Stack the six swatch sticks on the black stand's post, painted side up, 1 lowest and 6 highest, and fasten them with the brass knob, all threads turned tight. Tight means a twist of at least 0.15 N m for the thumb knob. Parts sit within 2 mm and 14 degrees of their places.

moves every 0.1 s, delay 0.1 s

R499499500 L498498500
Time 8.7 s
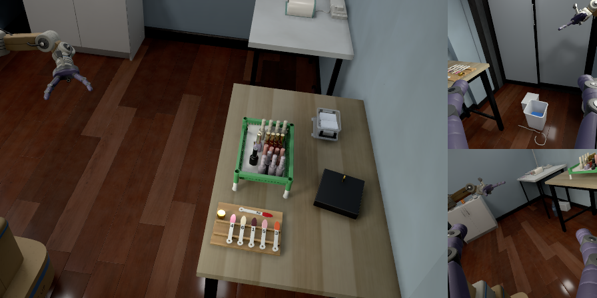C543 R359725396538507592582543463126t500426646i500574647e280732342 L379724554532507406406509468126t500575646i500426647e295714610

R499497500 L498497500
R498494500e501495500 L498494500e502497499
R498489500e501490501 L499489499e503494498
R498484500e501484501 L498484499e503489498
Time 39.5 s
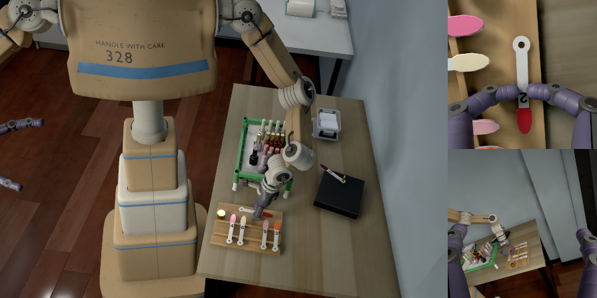C543 R407660412599507492489543410126t500426646i500574647e335667472 L545778473480598504520500598006t500512630i500490630e569684517

L500490501t500498499i500503499
L500490501
L500490501
L500493501
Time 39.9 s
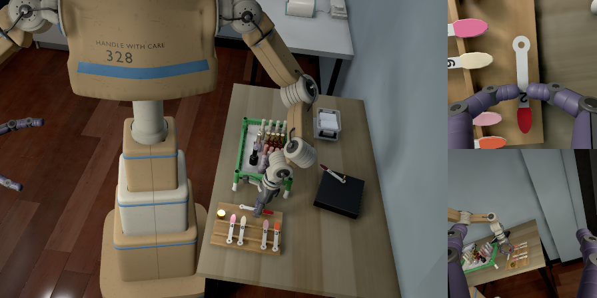C543 R407660412599507492489543410126t500426646i500574647e335667472 L545774473480598504520500598006t500512630i500490631e571683518

hold
hold
hold
L500489501e505494498
L501478501e512487497
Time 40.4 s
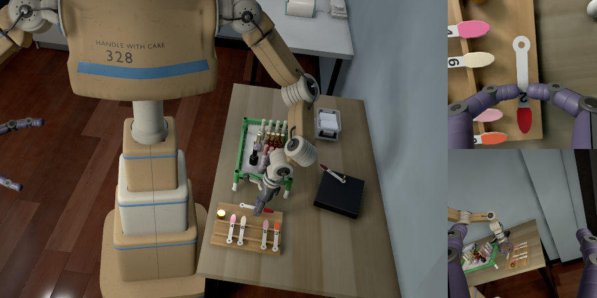C543 R407660412599507492489543410126t500426646i500574647e335667472 L545772473480598504520500598006t500512630i500490631e571683518

L505466500e519478494
L511461498500498500500e523471492
L527468495501488497500e523467494
L543481493502475493500e519470496
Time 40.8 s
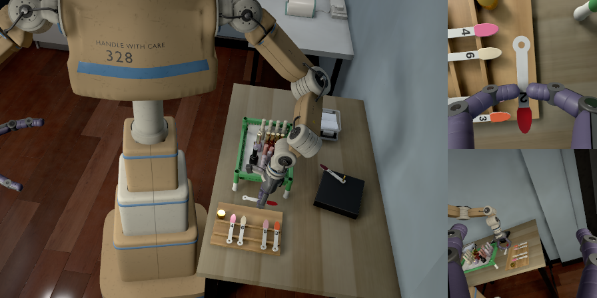C543 R407660412599507492489543410126t500426646i500574647e335667472 L548760472480598503519501598006t500512630i500490631e579674517

L551491493503463486500e511478492
L552497496505455480500e504486485
L553499500503450477500e500493487
L551500506499451477500e499499495
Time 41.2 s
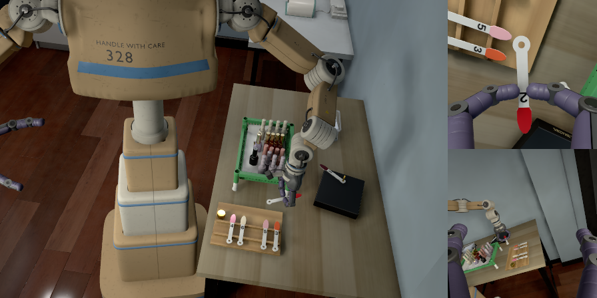C543 R407660413599507492489543410126t500426646i500574647e335667472 L568755470498600503469497595006t500512630i500490631e585664514

L550501515495450479500i500504498
L548501521491450481500t500497499
L537500522490460486500t500497498i500505497
L524500519492472492500t500496498
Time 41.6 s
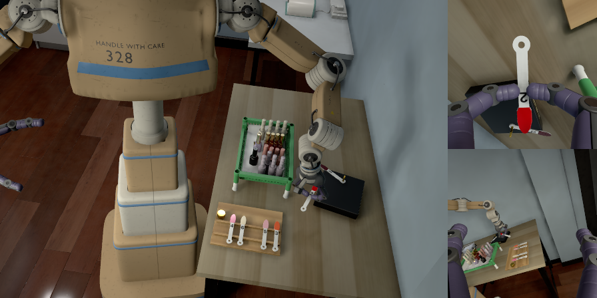C543 R407660412599507492489543410126t500426646i500574647e335667472 L590756475524597507415518550006t500512630i500490631e586663516

L518500516493477495500i500506497e503501516
L517500516492478495500t500497498i500505498e498511523
L516500519491478497500i500504498e493520533
L517500524491476499500e490523540
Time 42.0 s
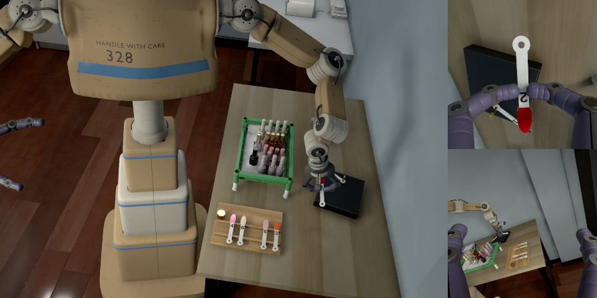C543 R407660412599507492489543410126t500426646i500574647e335666472 L600756483531595507405530511006t500512630i500490631e587664525

L519499528490474500500t500498498e487521541
L519500531488471501500e485519543
L520501539486468503500e481515549
L521502546484465504500t500497499i500505498e476513552
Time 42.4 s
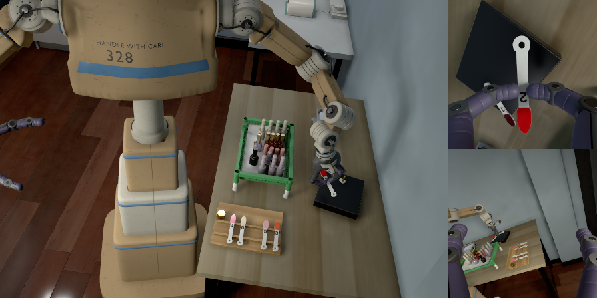C543 R407660413599507492489543410126t500426646i500574647e335667472 L607757494528596504409528470006t500513630i500490631e581672542

L520504546483465506500t500496498i500505497e470516546
L515507538484473507500i500506497e469519531
L508510523488492507500e478514515
L503510510492508505500e491505505
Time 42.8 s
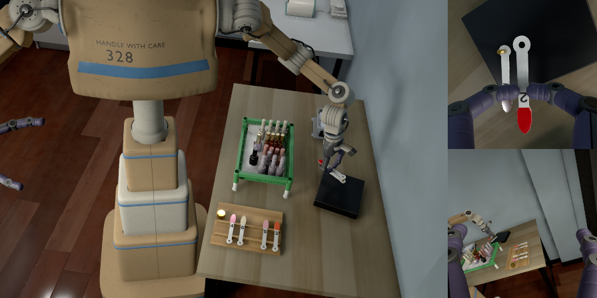C543 R407660413599507492489543410126t500426646i500574647e335667471 L614759512520598493432508427006t500512630i500490631e570679560

L501505502496509502500t500497498i500505497e499500500
Lt500498499i500504498e501500500
hold
hold
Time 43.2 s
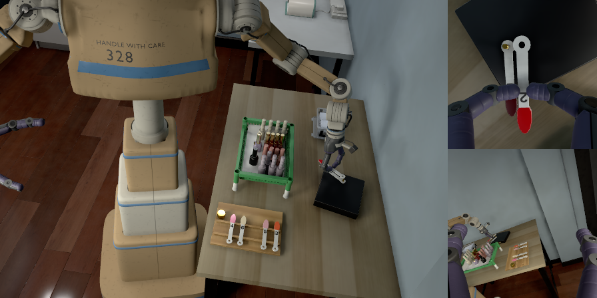C543 R407660412599507492489543410126t500426646i500574647e335666471 L615763514514598484426500432006t500513630i500490631e567680562

hold
hold
L499499500
L498499500
hold
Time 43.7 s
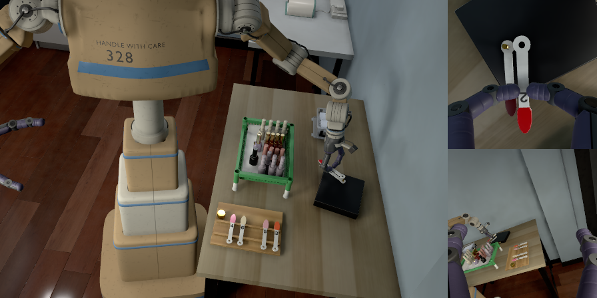C543 R407660413599507492489543410126t500426646i500574647e335667471 L615763514514598484426500432006t500513630i500490631e567680562

hold
L501499502
L505499506500501501500
L509499509
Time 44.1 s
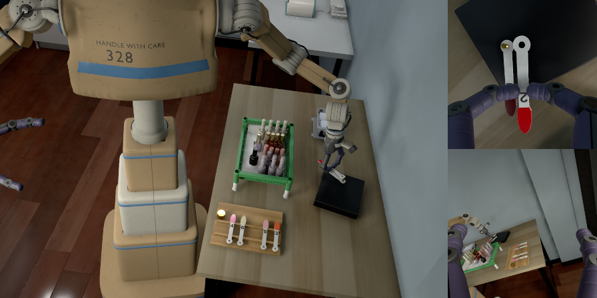C543 R407660413599507492489543410126t500426646i500574647e335667471 L615763515514598484426500432006t500513630i500490631e567680562

L510500509
L507501507
hold
L500499502
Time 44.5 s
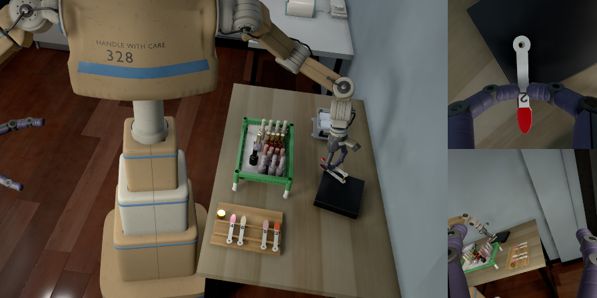C543 R407660413599507492489543410126t500426646i500574647e335667471 L618763518513598484426499433006t500513630i500490631e569679562

hold
hold
L500500501
L500502501
L500502501
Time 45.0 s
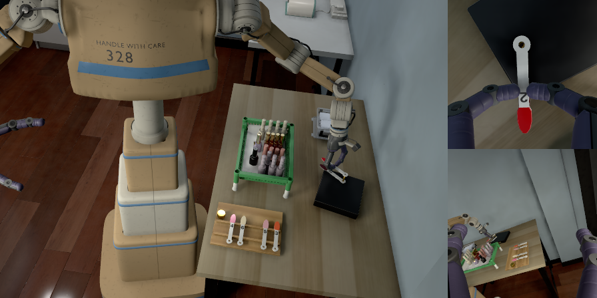C543 R407660413599507492489543410126t500426646i500574647e335667471 L618764518513598484426499433006t500513630i500490631e569679562

L499502501
L499502501
L499502500
hold
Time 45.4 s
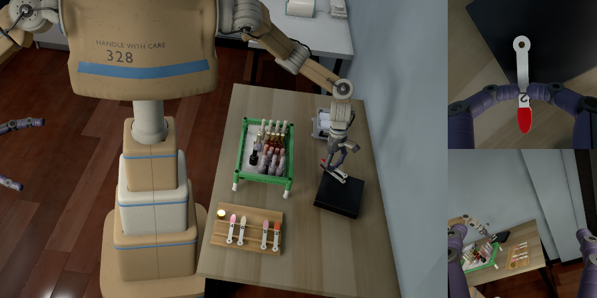C543 R407660413599507492489543410126t500426646i500574647e335667471 L618765518513598484426499433006t500513630i500490631e569679561

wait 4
L500499502
hold
hold
hold
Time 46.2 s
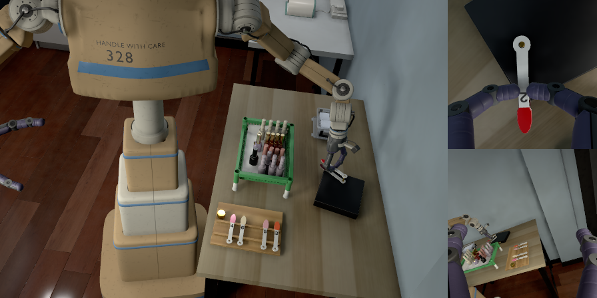C543 R407660413599507492489543410126t500426646i500574647e335667471 L619766518513598484426499433006t500513630i500490631e569679561

L499505501
L499511501
L499512501
L500509501
L500505501
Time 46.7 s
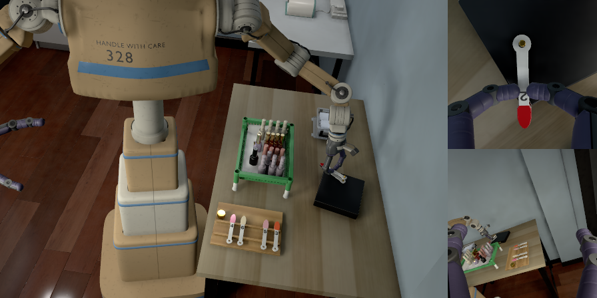C543 R407660412599507492489543410126t500426646i500574647e335667471 L618770518513598484426499433006t500513630i500490631e569680559

hold
hold
hold
hold
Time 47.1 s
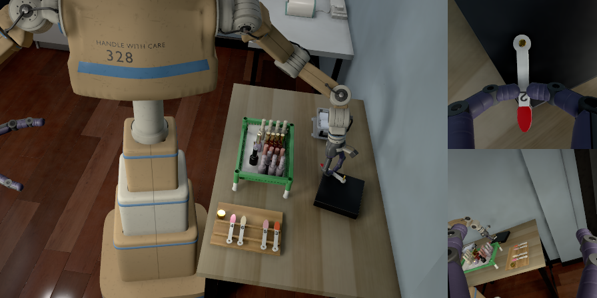C543 R407660413599507492489543410126t500426646i500574647e335667471 L619771518513598484426499433006t500513630i500490631e569681559

Lt500499499i500502499
Lt500499500i500501500
Lt500502500i500498500
Lt500505500i500495500
Lt500508500i500491500
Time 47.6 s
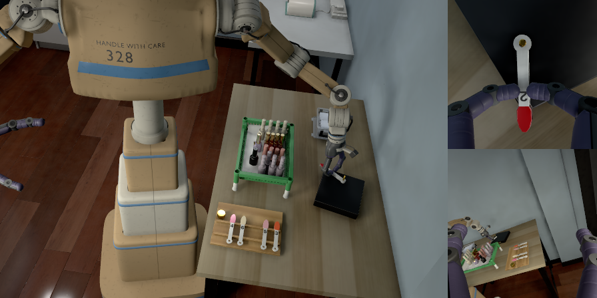C543 R407660413599507492489543410126t500426646i500574647e335667471 L619771518513598484426499433007t500513630i500490631e569681559

Lt500505500
hold
hold
hold
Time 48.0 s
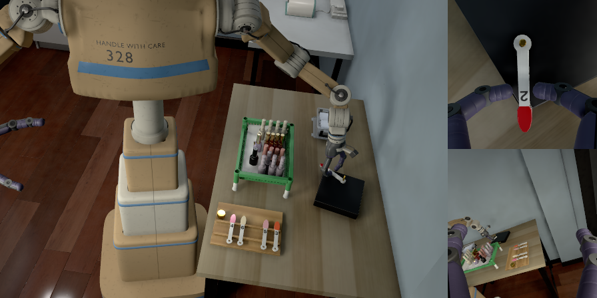C543 R407660413599507492489543410126t500426646i500574647e335667471 L619771518513598484426499433022t500520630i500481631e569681559

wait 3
L499493501
L499486501
L500477501
L500471501
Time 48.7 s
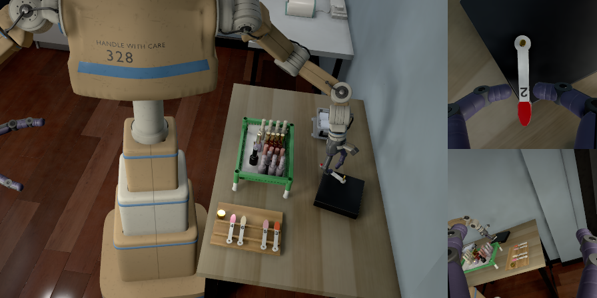C543 R407660413599507492489543410126t500426646i500574647e335667471 L618768518513598484426499433022t500520630i500481631e568680560

L500471501
L499478500
L499487501
hold
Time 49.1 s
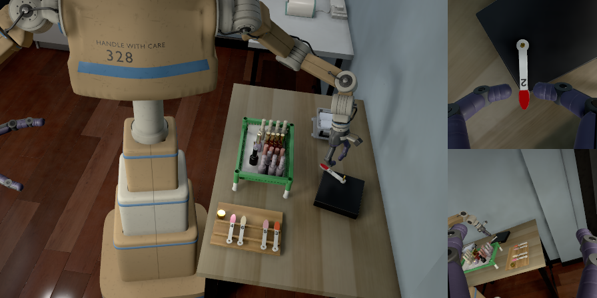C543 R407660413599507492489543410126t500426646i500574647e335667471 L619757518514598484426500433022t500520630i500481631e569677563

hold
L500499500
hold
Lt500506506i500494506
Lt500522515i500477515
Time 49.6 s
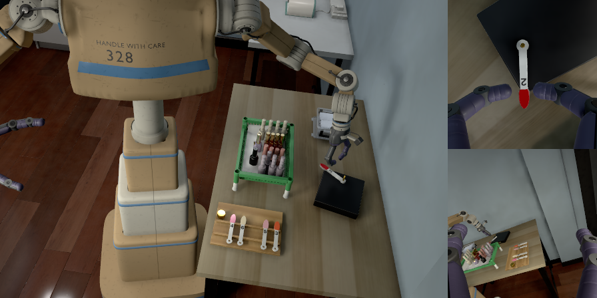C543 R407660413599507492489543410126t500426646i500574647e335667471 L619757518513598484426499433022t500520630i500481631e570677563

Lt500540516i500458516
Lt500541510i500454509
Lt500529502i500468501
Lt500517498i500484498
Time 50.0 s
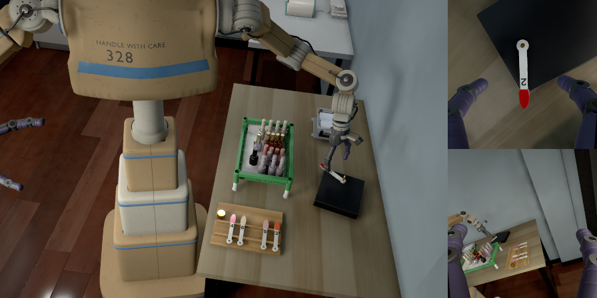C543 R407660413599507492489543410126t500426646i500574647e335667471 L619757518513598484426499433098t500557648i500442649e570677563

hold
hold
Lt500501499i500497498
Lt500496501i500504501
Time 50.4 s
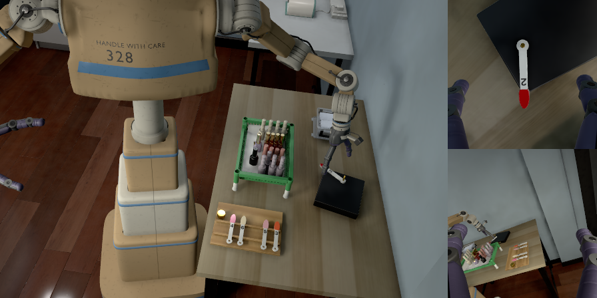C543 R407660413599507492489543410126t500426646i500574647e335667471 L619757518513598484426499433126t500574646i500426647e570677563

Lt500494502i500509503
Lt500494502
Lt500494502i500509503
Lt500494502i500509502
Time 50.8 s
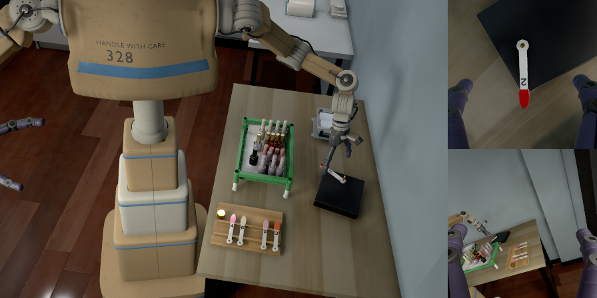C543 R407660413599507492489543410126t500426646i500574647e335667471 L619757518513598484426499433120t500569648i500432649e570677563

Lt500494502i500509502
Lt500494502i500509502
Lt500494502i500509502
Lt500494501i500509501
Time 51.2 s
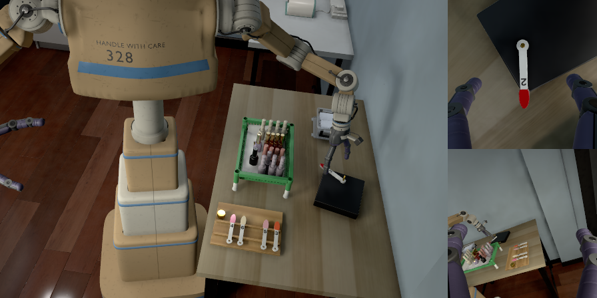C543 R407660413599507492489543410126t500426646i500574647e335667471 L619757518513598484426499433102t500561650i500443651e570677563

Lt500494501i500509501
Lt500494501i500509501
L499498500500501500500t500504497i500488496
L496497493501504500500t500499494i500489494
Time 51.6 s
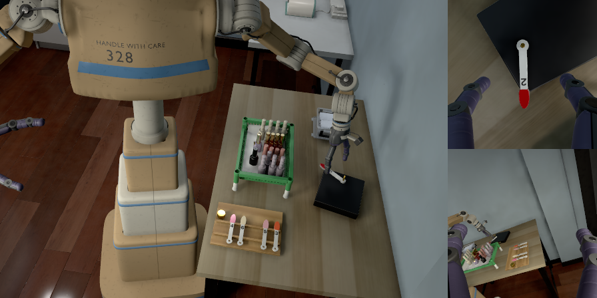C543 R407660413599507492489543410126t500426646i500574647e335667471 L619757518513598484426499433084t500554652i500453653e570677563

L492495483501506499500t500497495i500491494
L486495471501509498500t500490497i500501497
L480497463501511498500t500489499i500508499
L475498457501511499500t500490500i500511500
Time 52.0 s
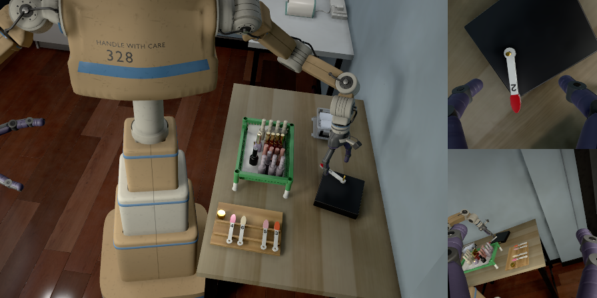C543 R407660413599507492489543410126t500426646i500574647e335667471 L616756511513598485420501440089t500550646i500444647e571678560

L472498456501511499500t500495500i500511500
L469498455501511499500t500498500i500511500
L468498457501511499500t500498500i500511500
L466498458499512499500t500496500i500512500
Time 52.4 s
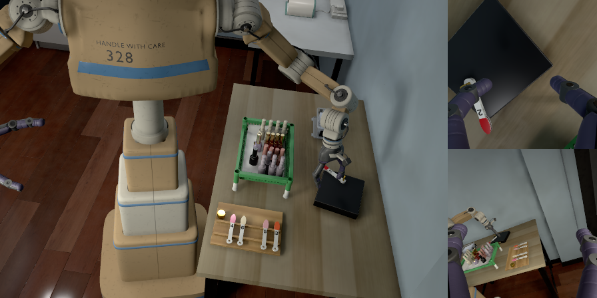C543 R407660412599507492489543410126t500426646i500574647e335667471 L605756492513598485412505453068t500541646i500457647e571682550

L465498461497512500500t500489500i500512500
L462499462493513501500t500488500i500513500
L462499465489513502500t500488500i500513500
L459499466487513503500t500487500i500513500
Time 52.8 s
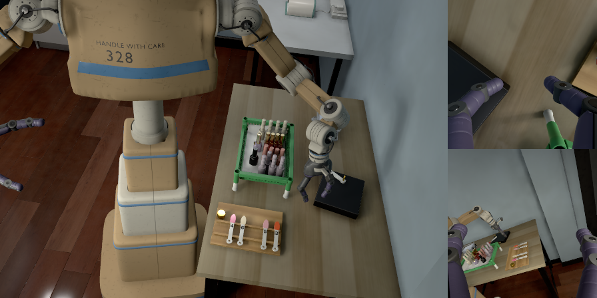C543 R407660412599507492489543410126t500426646i500574647e335667471 L590756474511597479405504470044t500532646i500471647e568687541

L459499468487513502500t500489500i500506500
L458502470486514501500t500494500i500505500
L458507473486513501500t500498499i500505499
L465517480486512501500t500495498i500510497
